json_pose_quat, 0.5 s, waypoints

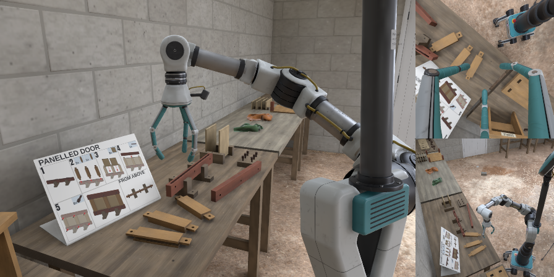R 498 182 1141, -1 0 -100, -71 71 1, 83, tips 0 -48 200, 42 24 199, -42 24 199. Base. Camera -296 533 1439, 84 -47 -28, -49 -87 0
{"arm": {"position": [0.498, 0.182, 1.141], "rotation": [0.005, 0.384, -0.923, -0.002], "gripper": 0.083, "thumb": [0.000, -0.048, 0.200], "index": [0.042, 0.024, 0.199], "middle": [-0.042, 0.024, 0.199]}, "base": [0.000, 0.000, 0.000]}

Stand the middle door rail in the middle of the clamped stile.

{"arm": {"position": [0.498, 0.182, 1.011], "rotation": [0.006, 0.384, -0.923, -0.002], "thumb": [0.000, -0.047, 0.200], "index": [0.041, 0.024, 0.199], "middle": [-0.041, 0.024, 0.199]}}
